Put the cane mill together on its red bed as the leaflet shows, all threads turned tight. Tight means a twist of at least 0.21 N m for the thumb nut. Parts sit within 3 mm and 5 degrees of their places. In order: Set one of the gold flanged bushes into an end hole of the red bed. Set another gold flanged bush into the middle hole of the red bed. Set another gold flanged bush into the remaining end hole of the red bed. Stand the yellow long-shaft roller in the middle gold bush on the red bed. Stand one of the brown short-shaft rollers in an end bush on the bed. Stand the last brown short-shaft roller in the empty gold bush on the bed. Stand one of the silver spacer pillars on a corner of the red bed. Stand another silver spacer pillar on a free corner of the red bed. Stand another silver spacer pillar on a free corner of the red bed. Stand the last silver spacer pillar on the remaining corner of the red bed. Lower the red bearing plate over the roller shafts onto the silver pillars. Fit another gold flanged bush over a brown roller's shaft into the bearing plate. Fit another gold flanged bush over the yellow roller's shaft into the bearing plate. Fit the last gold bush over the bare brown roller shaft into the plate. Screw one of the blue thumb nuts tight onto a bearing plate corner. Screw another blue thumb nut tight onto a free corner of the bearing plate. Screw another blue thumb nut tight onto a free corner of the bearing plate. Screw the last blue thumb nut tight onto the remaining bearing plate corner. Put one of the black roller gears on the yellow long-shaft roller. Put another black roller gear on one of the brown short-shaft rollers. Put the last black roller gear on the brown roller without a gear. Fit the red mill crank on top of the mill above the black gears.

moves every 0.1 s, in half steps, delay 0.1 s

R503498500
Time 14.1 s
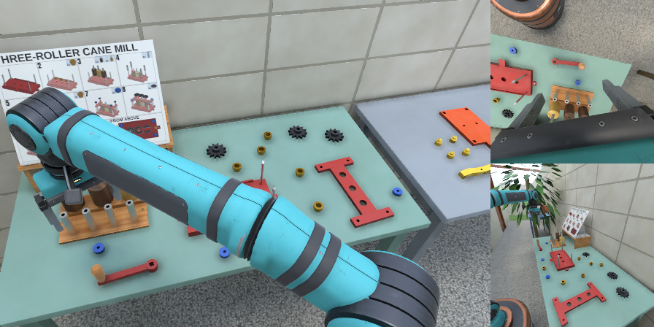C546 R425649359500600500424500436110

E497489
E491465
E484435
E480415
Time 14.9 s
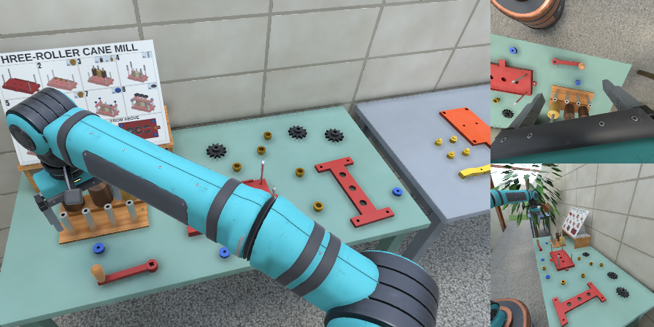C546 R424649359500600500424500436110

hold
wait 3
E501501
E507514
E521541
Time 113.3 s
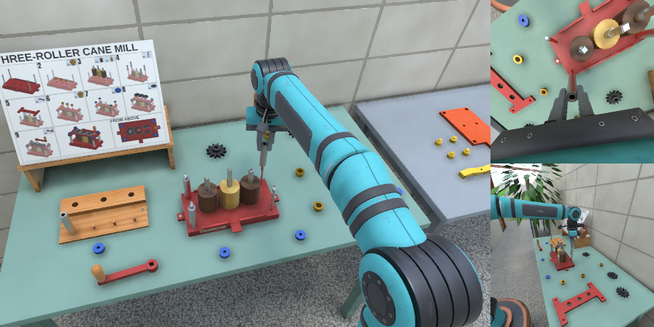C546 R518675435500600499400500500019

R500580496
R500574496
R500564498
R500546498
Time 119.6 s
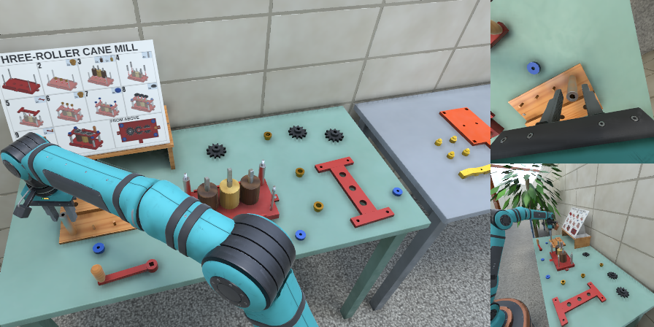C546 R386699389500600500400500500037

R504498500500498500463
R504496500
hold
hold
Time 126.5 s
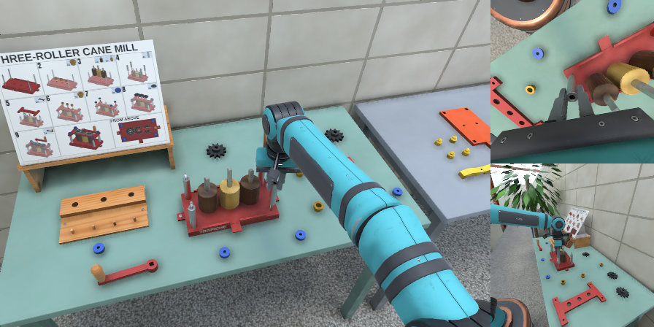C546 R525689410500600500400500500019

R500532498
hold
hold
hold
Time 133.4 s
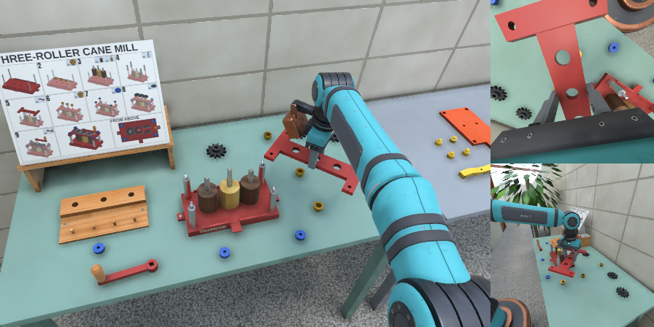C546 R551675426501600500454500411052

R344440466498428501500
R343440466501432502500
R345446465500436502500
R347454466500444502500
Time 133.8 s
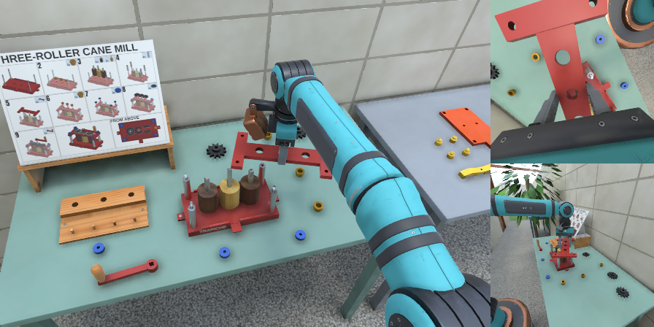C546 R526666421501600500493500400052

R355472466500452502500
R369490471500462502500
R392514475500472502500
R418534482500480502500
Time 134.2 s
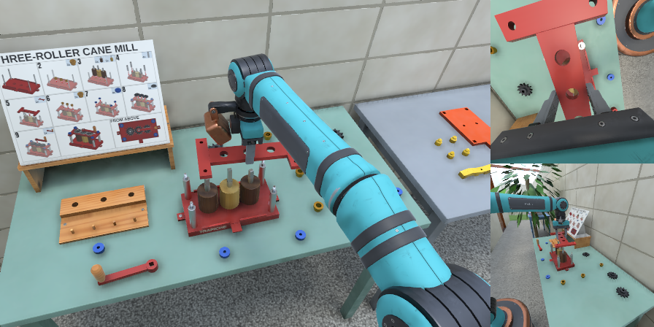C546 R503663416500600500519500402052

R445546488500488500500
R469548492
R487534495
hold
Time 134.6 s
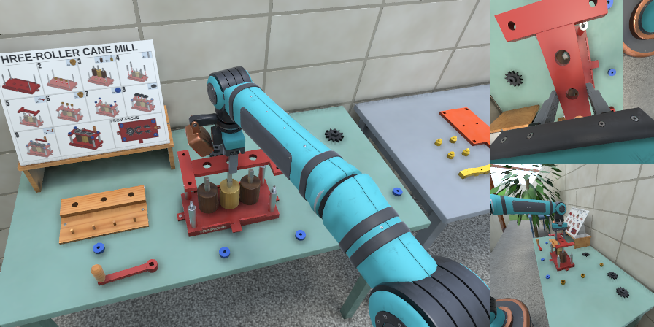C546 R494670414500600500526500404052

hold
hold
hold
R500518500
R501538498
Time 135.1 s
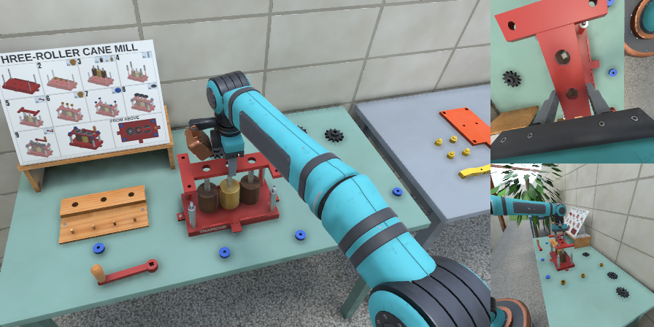C546 R494672414500600500526500404052

R501558498
R501558498
R501542498
hold
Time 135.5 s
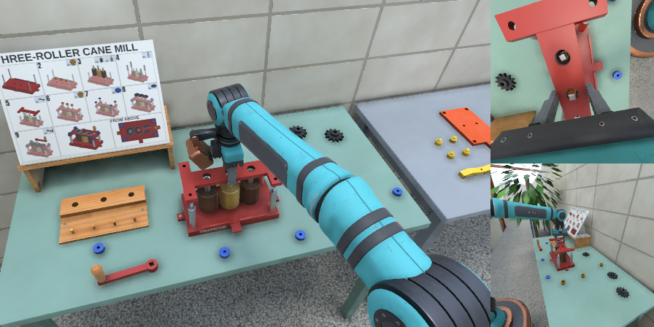C546 R494681414500600500526500404052

hold
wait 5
R501496498
R501500498
R501504498
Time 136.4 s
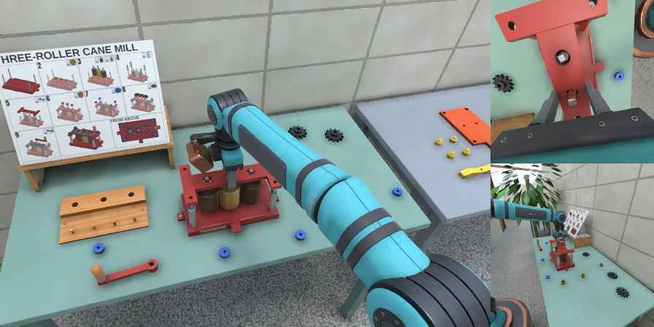C546 R494683414500600500526500404052

R501506498
R501506498
R501506498
R501506498
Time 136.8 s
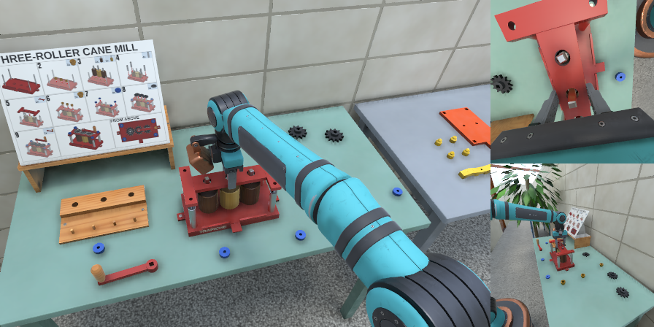C546 R494685414500600500526500404052

R501508498
R501508498
R501508496
R501506496
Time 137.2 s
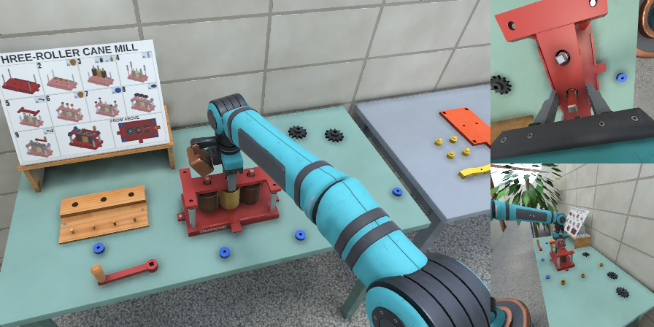C546 R494687414500600500526500404052

R501506498
R501506498
R501506498
R501504498
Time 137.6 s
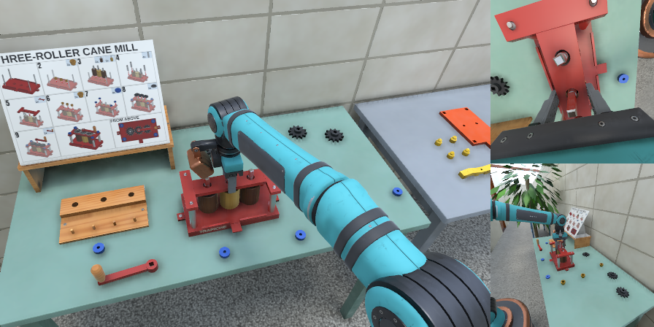C546 R494689414500600500526500404052

hold
hold
hold
R501498498500500500511
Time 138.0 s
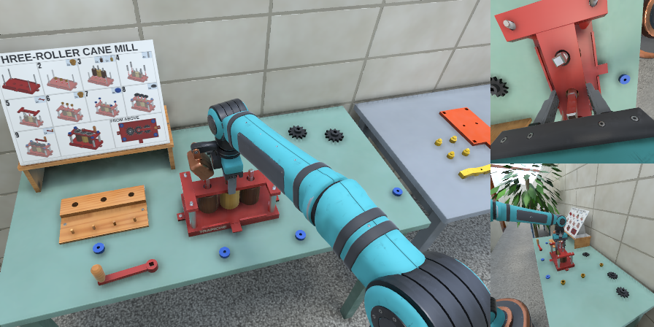C546 R494690414500600500526500404052

hold
hold
hold
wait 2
R501476498
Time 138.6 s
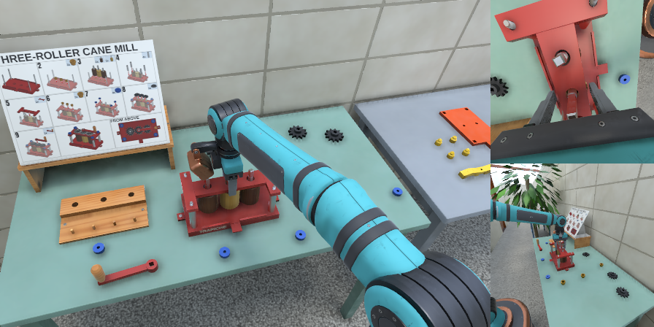C546 R494690414501600500526500404063

R502450499
R509426498
R521418498500500500484
R542424497
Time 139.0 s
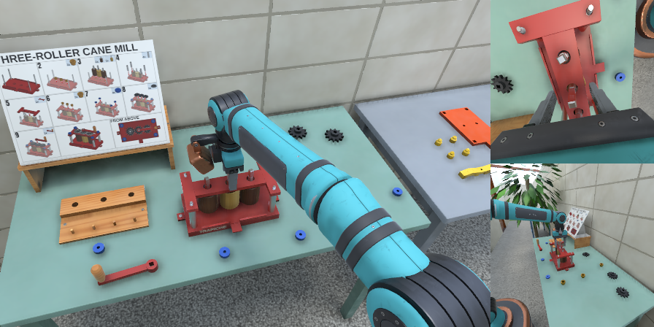C546 R494683414500600500526500404063

R565438497
R594458499
R616480499
R637502500500500500500
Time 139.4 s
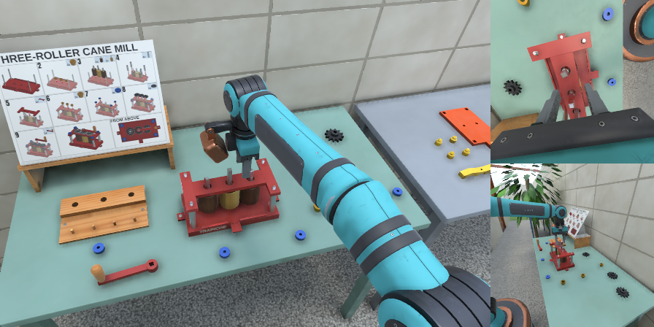C546 R505673414500600500526500404047

R648520499
R654536498
R654548496
R648558497
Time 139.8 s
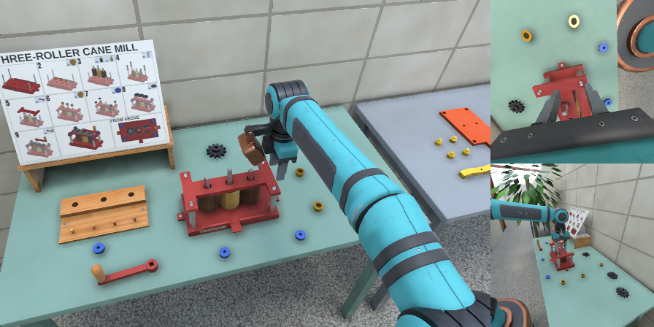C546 R529677415500600500526500404047

R640570497
R623580498
R604590497
R582598497
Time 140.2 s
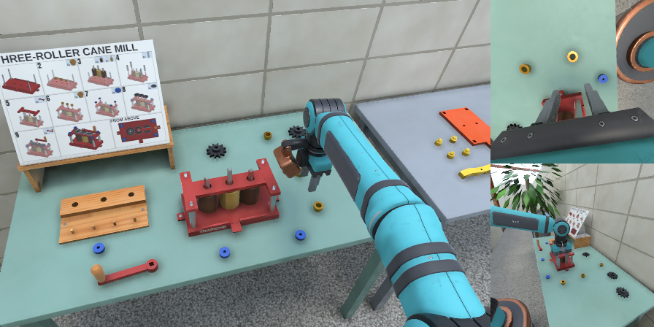C546 R551688415499600500526500404047

R561602498
R538594498
R519576497
R509548498
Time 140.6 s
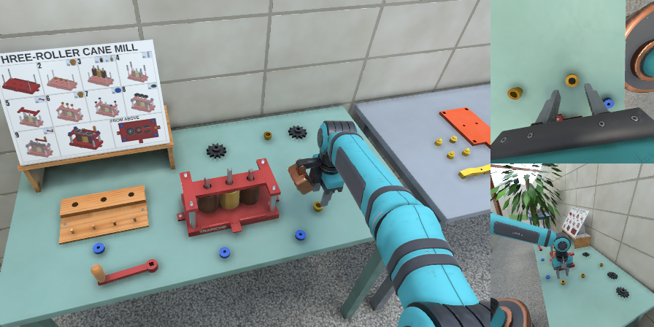C546 R561705415500600500526500404047

R503522497
hold
hold
hold
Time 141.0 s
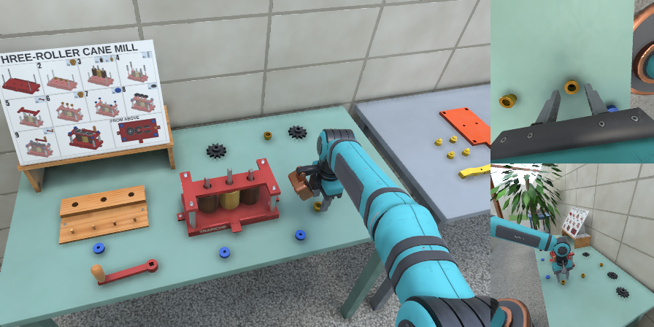C546 R561709414500600500526500404047

hold
R500510500
R502522501
R502528501
R500524500
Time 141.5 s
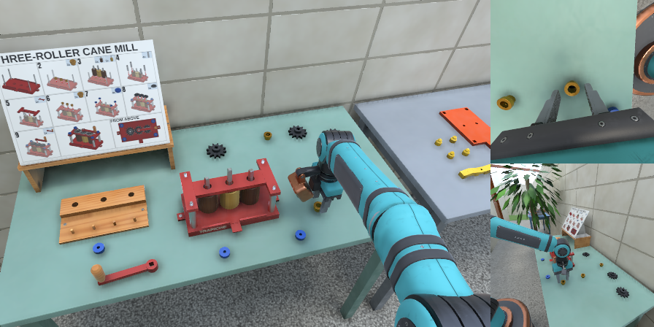C546 R561712415500600500526500404047

R501514498
hold
hold
R499498498500500500460
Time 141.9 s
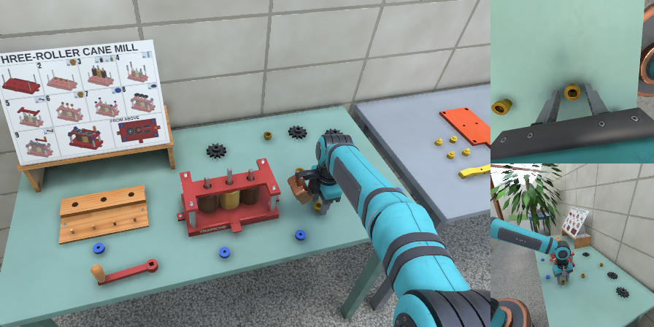C546 R561714415500600500526500404047

R499498498500500500460
R499498498500500500460
hold
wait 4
R497470497
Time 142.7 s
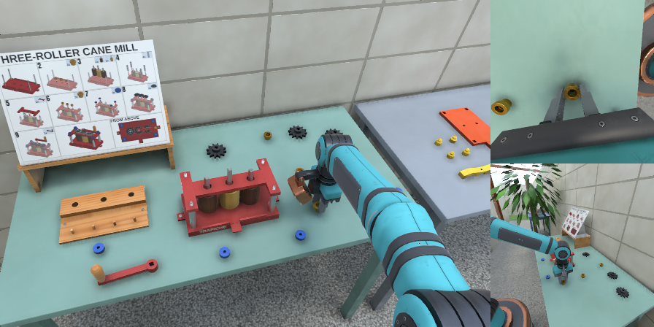C546 R561714415500600500526500404029

R492440498
R475404499
R454386502
R427378503
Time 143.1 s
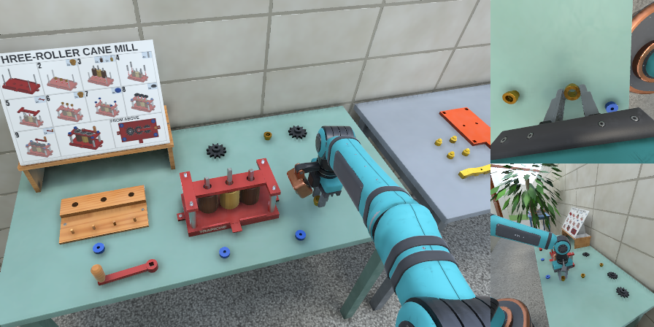C546 R559705415500600500526500404029

R401380504
R380388507
R364398506
R353408508
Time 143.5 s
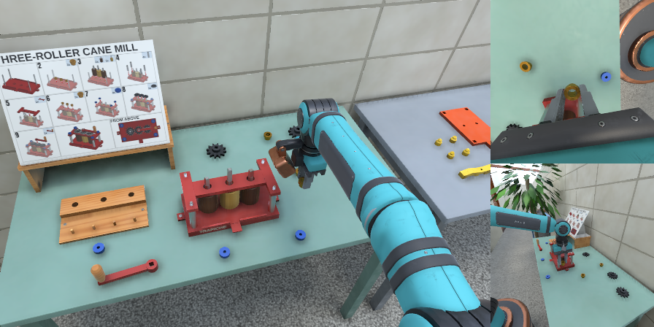C546 R543686416501600500526500404029

R348416509
R357430509
R372450507
R401482504
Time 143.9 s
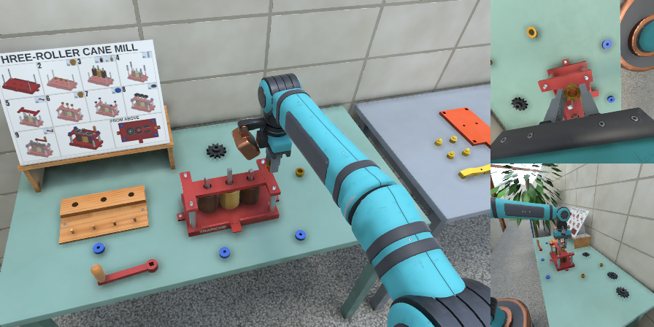C546 R520673418501600500526500404029

R433506502
R465516501
hold
hold
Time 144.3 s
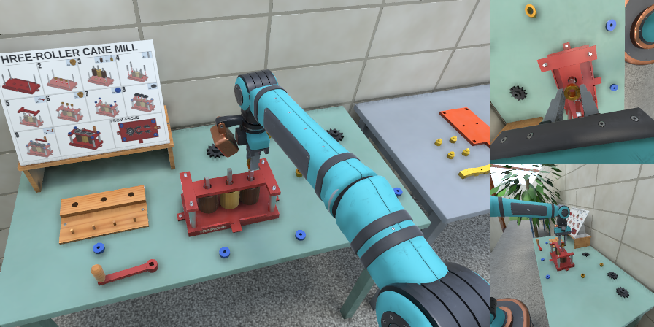C546 R509673419501600500526500404029

hold
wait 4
R501512496
R501524496
R501536496
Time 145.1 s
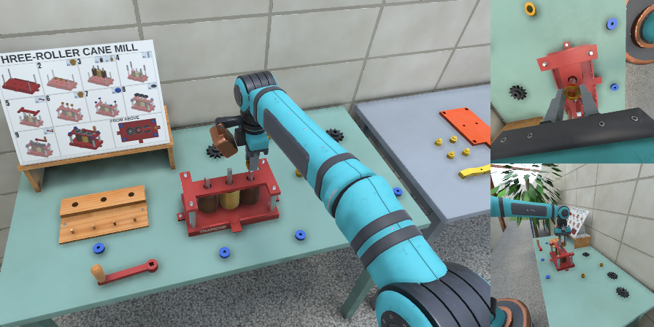C546 R508674419500600500526500404029

R501538498
R501526498
R501514498
hold
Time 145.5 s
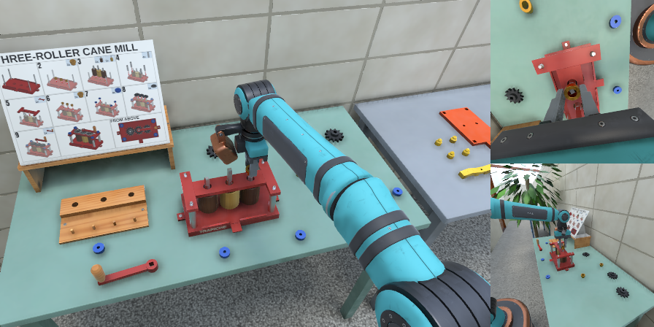C546 R509680419500600500526500404029

hold
hold
R501500498
R501502498
R501506498
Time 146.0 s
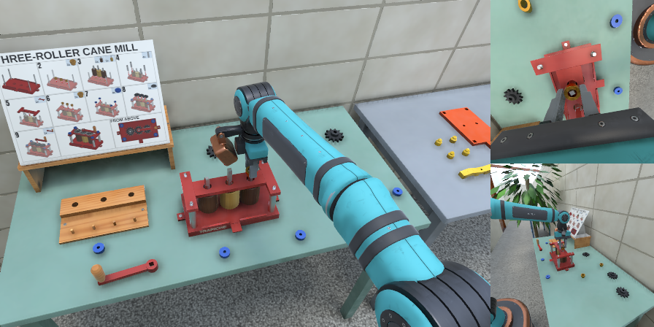C546 R509681419500600500526500404029

R501508498
R501510498
R501512498
R501512498
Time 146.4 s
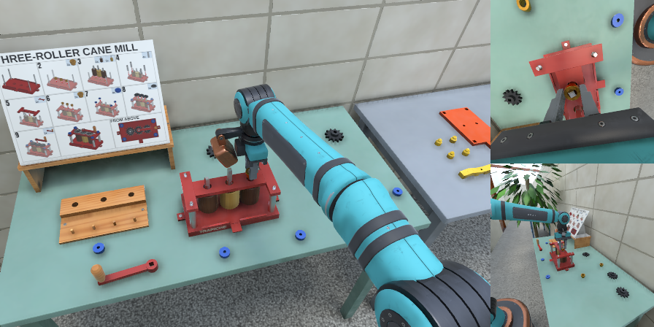C546 R509683419500600500526500404029

R501512498
R501512498
R501512498
R501512498
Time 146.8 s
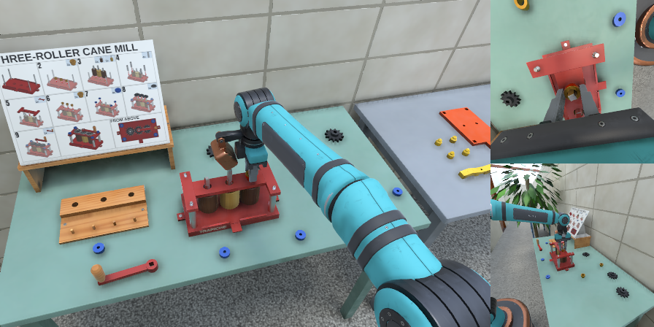C546 R509685419500600500526500404029

R501510498
R501508498
hold
hold
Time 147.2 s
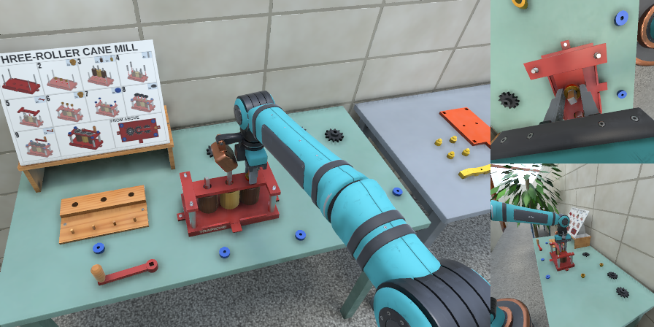C546 R509687419500600500526500404029

hold
hold
R501498498500500500512
hold
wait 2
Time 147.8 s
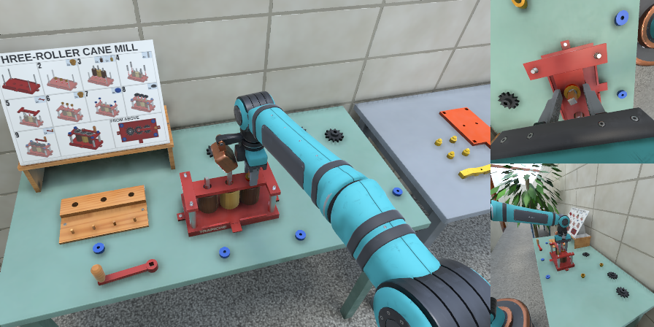C546 R509687419500600500526500404041

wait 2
R501474498
R502450499
R514432508
R532434521500500500506
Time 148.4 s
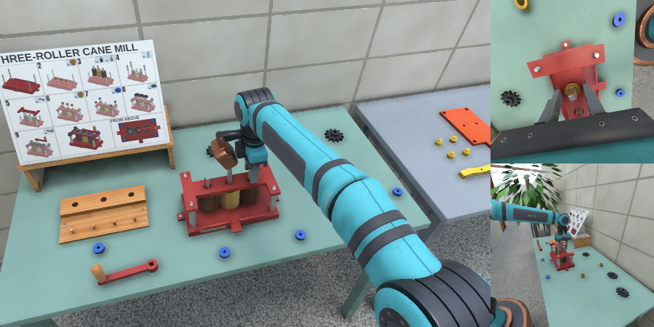C546 R509683419500600500526500404041

R557456541
R582482558
R604510574
R618534584
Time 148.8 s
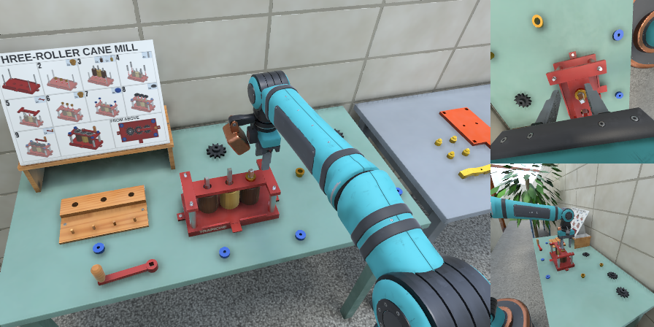C546 R518677426500600500526500404047

R621552587
R619564587502500501500
R607576577
R594586567
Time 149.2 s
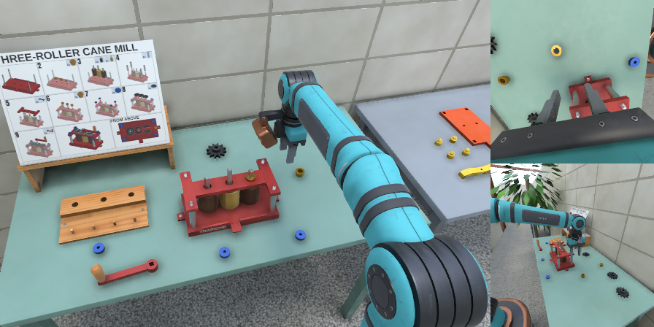C546 R537685440499600499526500404047

R573596551
R554600538
R535594522
R520578512
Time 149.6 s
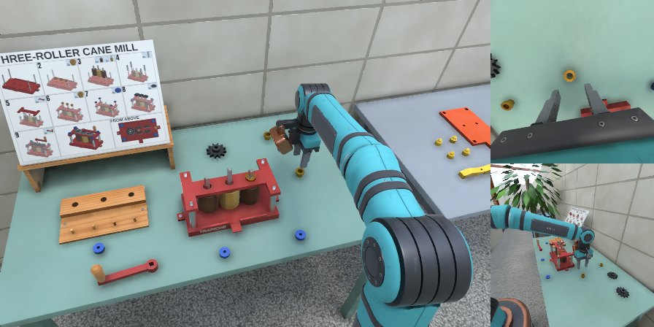C546 R549701449499600500526500404047

R510550503
hold
hold
hold
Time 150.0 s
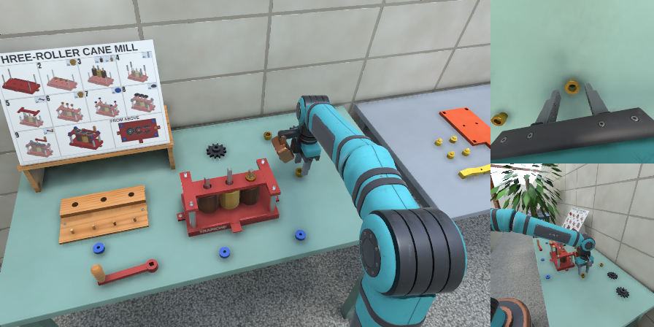C546 R551709450500600500526500404047

hold
R501510498
R501522498
R501528498
R501524498
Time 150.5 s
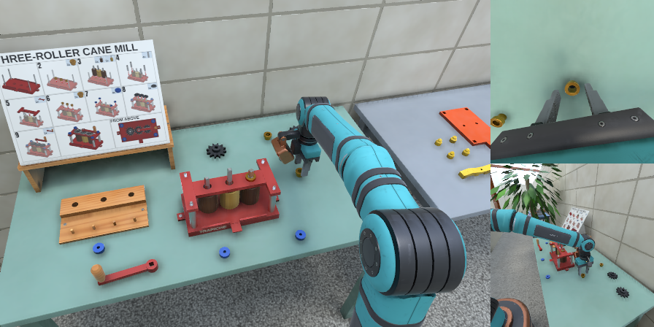C546 R551711450500600500526500404047

R499514498
hold
hold
R501498498500500500460
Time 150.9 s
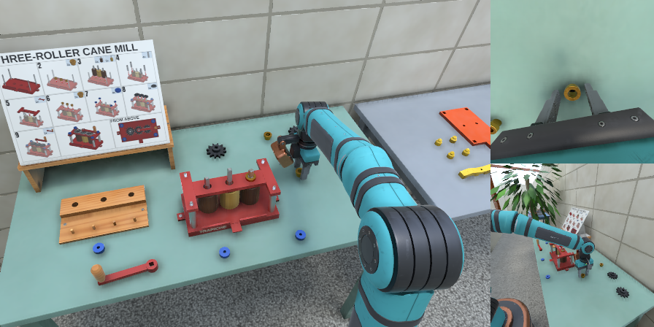C546 R551715450500600500526500404047

R501496498500500500460
R501496498500500500468
hold
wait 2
R497472497
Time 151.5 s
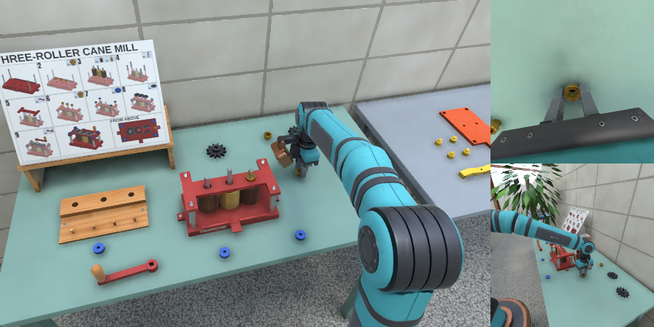C546 R551715450500600500526500404028

R493446494
R483414487
R471396478
R453388468
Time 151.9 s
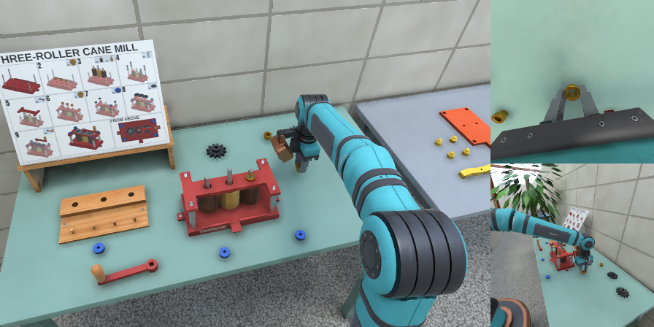C546 R550706449500600500526500404028

R435386457
R415392446
R401398438
R390406431
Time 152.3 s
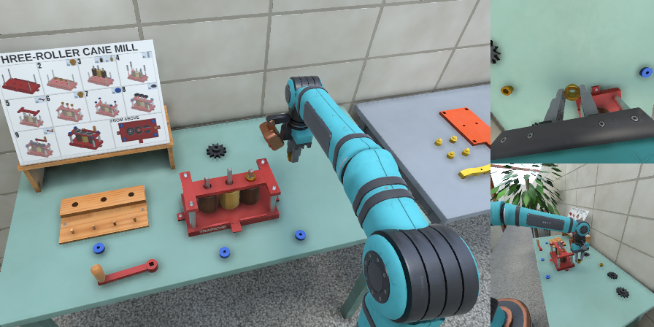C546 R539688442500600500526500404028

R383414427
R380420422
R377426421
R377432421
